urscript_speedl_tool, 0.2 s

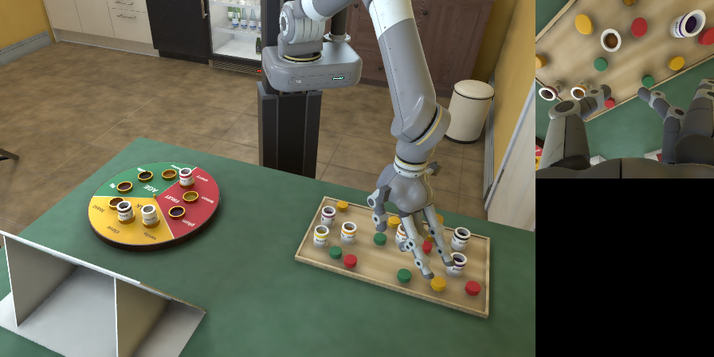R 272 669 680, 0 100 0, 53 0 -85, 45, tips 0 -36 176, 30 122 159, 0 33 178, -30 122 160. Base. Camera 769, 0 60 80, 100 1 0

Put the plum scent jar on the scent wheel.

speedl(in_tool([0.173, 0.161, 0.001, 0.00, 0.00, 0.00]), a=5)
rq_move(179)
set_thumb([0.000, 0.000, 0.000])
set_index([0.000, 0.000, 0.000])
set_middle([0.000, 0.000, 0.000])
set_ring([0.000, 0.000, 0.000])
set_base([0.000, 0.000, 0.00])
